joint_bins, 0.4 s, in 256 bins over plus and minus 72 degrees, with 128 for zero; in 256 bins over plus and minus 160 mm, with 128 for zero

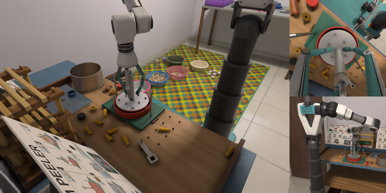R joints 45 63 -80 117 59 -72 -40, 423 -294 98, -2 4 -100, -12 99 4, 37, tips 0 -25 199, 21 13 199, -21 13 199. Torso joints 540. Base. Camera 866 172 567, -60 -53 -60, -65 76 -2

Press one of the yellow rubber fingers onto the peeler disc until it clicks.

131 130 130 133 131 124 129 54 128 128 128 128 128 128 128 128 128 128 128 128 128
